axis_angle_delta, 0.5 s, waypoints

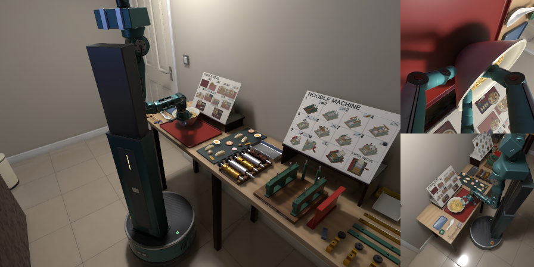R 367 -88 87, 68 24 -69, 64 24 73, 41, tips 0 -29 153, 25 14 153, -25 14 152. Base. Camera -960 -816 836, 79 36 -50, 39 -92 -5

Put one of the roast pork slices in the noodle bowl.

position: -2.3 0.3 3.7; gripper: 5.9; thumb: 0.0 -0.9 0.0; index: 0.8 0.4 0.0; middle: -0.8 0.4 0.0
base: 0.0 0.0 0.0
